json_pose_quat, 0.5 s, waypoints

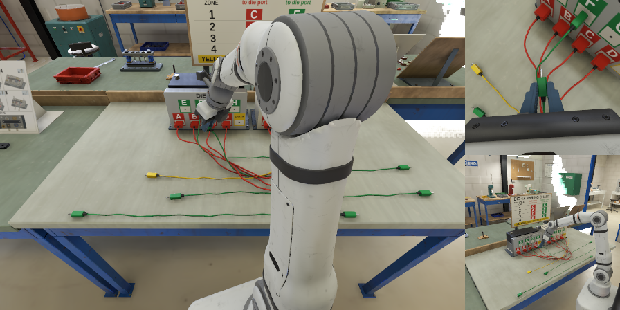R 593 29 137, 36 22 -90, 50 -87 -1, 15. Base. Camera 3 125 550, 70 -22 -68, -30 -95 0
{"arm": {"position": [0.593, 0.029, 0.137], "rotation": [0.063, -0.943, -0.250, -0.210], "gripper": 0.015}, "base": [0.000, 0.000, 0.000]}

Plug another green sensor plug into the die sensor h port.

{"arm": {"position": [0.634, -0.056, 0.155], "rotation": [-0.004, -0.975, 0.041, -0.220], "gripper": 0.000}}
